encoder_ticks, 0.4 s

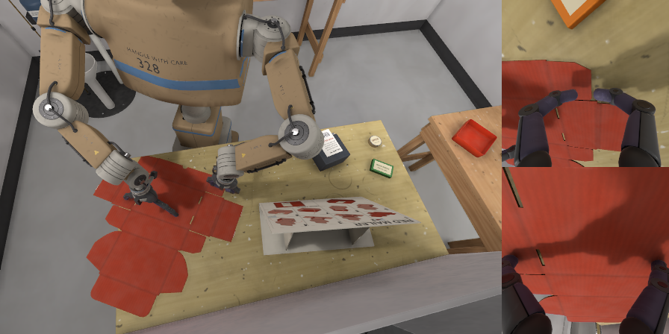R joints 71 -3 -98 59 -68 -25 68, 439 -70 -4, 21 -3 -98, 15 99 1, 126, tips 0 -102 126, 0 103 128. L joints 87 27 -121 106 -51 -9 66, 322 183 19, -2 -14 -99, 16 98 -14, 22, tips 0 20 130, 0 -19 131. Torso joints 546. Base. Camera 595 296 889, -40 -2 -91, -16 99 5
2853,2015,928,2717,1272,1767,2823,126,0,-102,126,0,103,128,3038,2356,668,3257,1465,1949,2799,22,0,20,130,0,-19,131,546,0,0,2048

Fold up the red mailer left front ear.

2838,2020,917,2708,1298,1770,2801,126,0,-100,127,0,97,132,3003,2338,663,3221,1480,1930,2789,21,0,19,129,0,-19,130,546,0,0,2048
